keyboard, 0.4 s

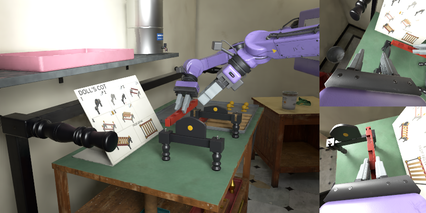R 81 283 1073, -30 72 -62, -90 0 43, 20. L 132 178 813, -69 71 15, 22 0 98, 50. Base. Camera 1204, 0 25 97, 100 1 0

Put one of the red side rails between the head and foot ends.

R> a1 f5 s2 x20
